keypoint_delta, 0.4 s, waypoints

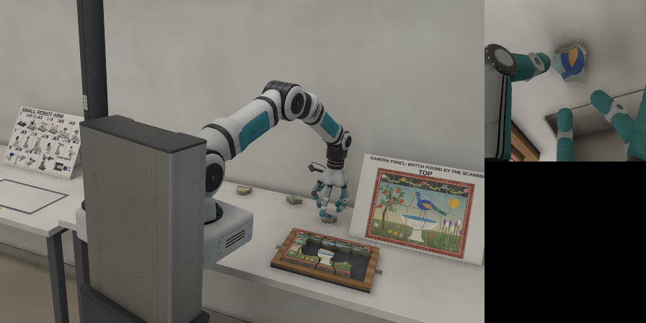R 360 675 1480, 0 100 -1, 99 0 -12, 56, tips 0 -36 147, 113 -37 129, 21 29 147, -21 29 147, -113 -37 129. Base. Camera 746, 2 33 94, 100 -5 0

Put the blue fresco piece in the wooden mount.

R504500505496500507504500497t500501500i500500500m500500500r500500500l500500500 B500500501
